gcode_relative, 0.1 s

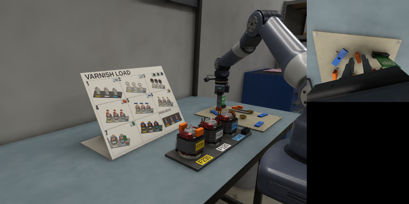R 548 -340 32, 1 0 -100, 38 -92 0, 25. Base. Camera 8 691 331, 70 -67 -25, -70 -72 0

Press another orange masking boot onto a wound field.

G91 G1 X0.1 Y-0.1 Z-0.6
